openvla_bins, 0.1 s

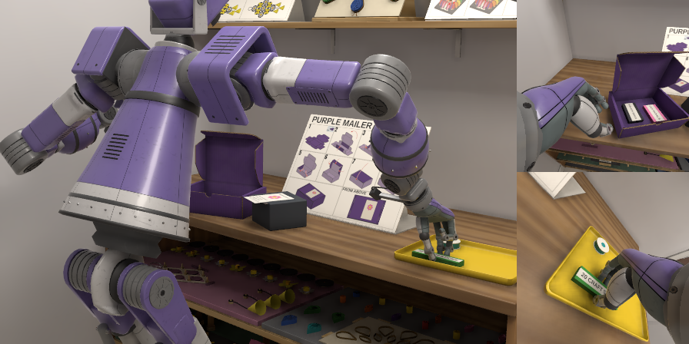R 406 185 1645, 17 99 2, 73 -14 67, 27, tips 15 24 125, 24 66 126, 7 66 125, -10 40 66. L -282 -21 2119, 54 84 -4, -36 18 -92, 31, tips 15 -24 125, 24 -70 126, 6 -70 125, -10 -40 66. Base. Camera 524, 0 -98 -19

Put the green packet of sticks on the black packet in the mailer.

128 122 127 128 128 128 27 129 131 127 128 126 128 128 126 127 128 128 128 128 128 128 128 128 128 84 128 128 128 128 128 128 128 128 128 128 128 128 128 128 128
